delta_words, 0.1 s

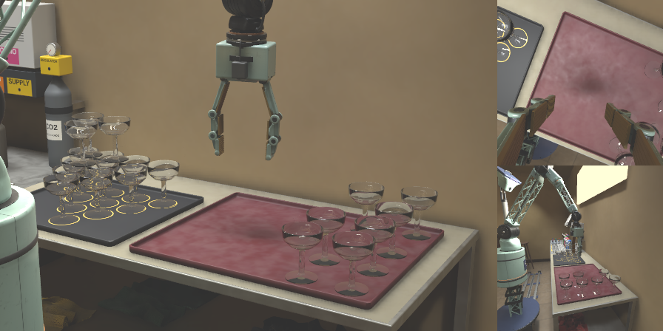R -7 459 1790, -1 100 1, 96 2 -27, 106. Base. Camera 1459, 0 27 96, 100 -1 0

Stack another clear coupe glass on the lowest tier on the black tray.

R right 44 down 12 near 36 tipnear 1 ccw 9 tipright 1 B500500500
